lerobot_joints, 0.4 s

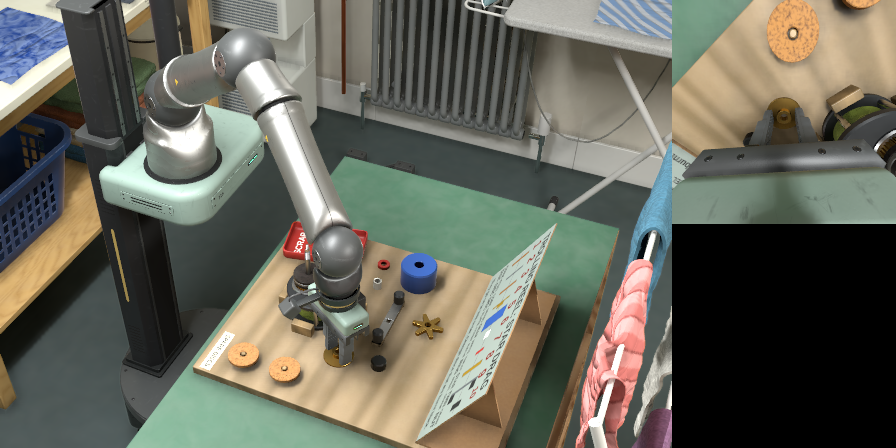R joints 28 47 -9 77 8 56 -97, 560 -343 35, 0 0 -100, -86 52 0, 31. Torso joints 528. Camera 992 -1269 1190, -32 69 -65, 91 42 -1
{"j1.pos": 28.2, "j2.pos": 47.5, "j3.pos": -8.5, "j4.pos": 77.0, "j5.pos": 7.6, "j6.pos": 56.3, "j7.pos": -97.3, "grip.pos": 28, "t1.pos": 527.8}

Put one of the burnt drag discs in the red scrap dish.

{"j1.pos": 28.2, "j2.pos": 46.5, "j3.pos": -8.6, "j4.pos": 76.7, "j5.pos": 7.4, "j6.pos": 57.4, "j7.pos": -97.1, "grip.pos": 29, "t1.pos": 527.9}
